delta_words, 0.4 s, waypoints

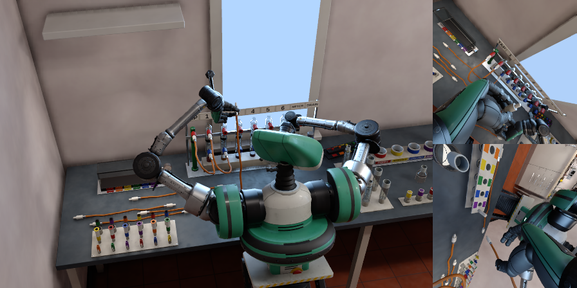R 184 1312 1531, -86 39 -32, 46 37 -81, 37, tips 15 21 125, 23 73 126, 7 73 125, -10 40 66, -21 39 59. L 51 1071 1570, 79 46 40, 60 -69 -39, 9, tips 13 -30 125, 25 -53 126, 6 -54 125, -10 -43 56, -22 -42 51. Base. Camera 1520, -1 62 79, 100 2 0

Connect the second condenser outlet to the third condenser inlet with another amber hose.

R right 15 up 20 near 15 tipnear 16 cw 7 tipleft 4 close 1t500500500i500500500m500500500r500500500l501500499 L right 10 up 50 near 10 tipaway 13 cw 5 tipright 10 close 9t505474491i496511495m499510495r500500500l501501501 B500500500
